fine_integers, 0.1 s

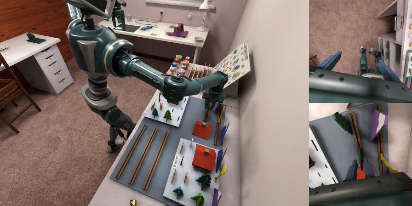R 360 -591 952, 0 0 -100, 43 -90 0, 19. L 338 244 1201, 0 0 -100, 0 -100 0, 110. Base. Camera -296 -812 1601, 49 51 -71, 73 -69 0
36037,-59096,95156,-30620,-6986,58,1943,33823,24367,120083,-31415,-16,-9,11000,0,0,0

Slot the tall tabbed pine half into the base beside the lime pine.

35939,-59126,95145,-30620,-6988,44,43,33818,24365,120086,-31414,-15,-9,11000,-3,1,0
